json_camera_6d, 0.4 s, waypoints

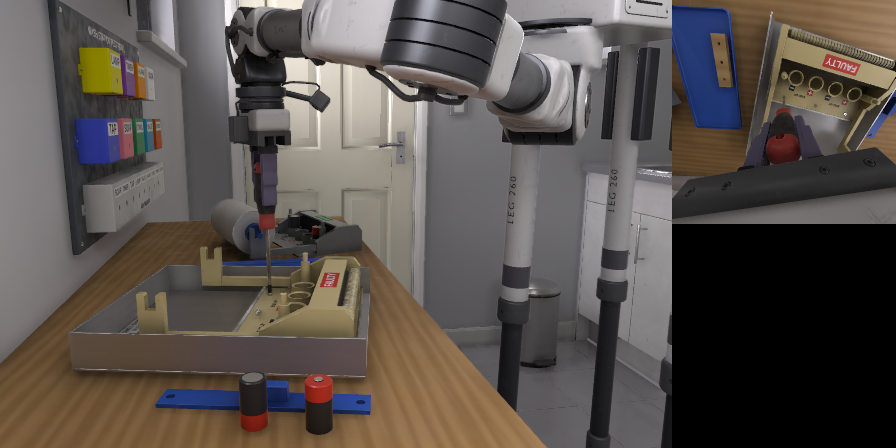R -102 -41 799, 2 98 19, 41 17 -90, 31. Base. Camera 278, -1 -98 -19
{"arm": {"position": [-0.102, -0.041, 0.799], "rotation": [0.914, -0.091, 0.395, 0.406, 0.168, -0.898], "gripper": 0.031}, "base": [0.000, 0.000, 0.000]}

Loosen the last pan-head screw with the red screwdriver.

{"arm": {"position": [-0.101, -0.040, 0.797], "rotation": [0.214, -0.185, 0.959, 0.977, 0.029, -0.212], "gripper": 0.021}, "base": [0.000, 0.000, 0.000]}
